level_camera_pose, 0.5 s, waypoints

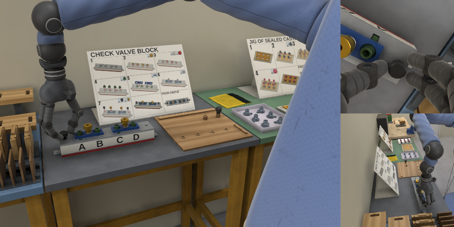R -343 442 887, 0 100 0, -68 0 -74, 26, tips 0 -25 177, 15 23 178, -15 23 178. Camera 520, 0 39 92, 100 0 0
R414610472500600500432500426026t500500500i500500500m500500500

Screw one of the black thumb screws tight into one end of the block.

R414610472500600500528500404026
